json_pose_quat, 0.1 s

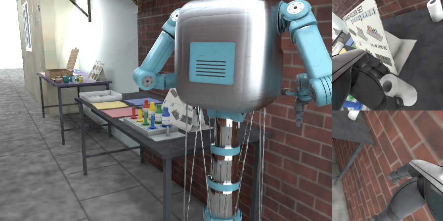R 250 -240 180, 0 0 -100, 98 18 0, 96, tips 15 -12 123, 21 106 124, 4 106 125. L 247 274 161, 0 0 -100, -80 -60 1, 41, tips 15 -15 124, 22 -71 126, 4 -71 125. Base. Camera -1187 -489 532, 81 54 -22, 56 -83 0
{"right": {"position": [0.250, -0.240, 0.180], "rotation": [0.001, 0.642, 0.767, -0.002], "gripper": 0.096, "thumb": [0.015, -0.012, 0.123], "index": [0.021, 0.106, 0.124], "middle": [0.004, 0.106, 0.125]}, "left": {"position": [0.247, 0.274, 0.161], "rotation": [0.002, 0.896, -0.445, -0.001], "gripper": 0.041, "thumb": [0.015, -0.015, 0.124], "index": [0.022, -0.071, 0.126], "middle": [0.004, -0.071, 0.125]}, "base": [0.000, 0.000, 0.000]}

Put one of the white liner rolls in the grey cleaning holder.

{"right": {"position": [0.250, -0.241, 0.180]}, "left": {"position": [0.235, 0.307, 0.168], "rotation": [-0.002, 0.906, -0.424, 0.001], "gripper": 0.026, "thumb": [0.016, -0.025, 0.123], "index": [0.021, -0.065, 0.124], "middle": [0.004, -0.069, 0.124]}}
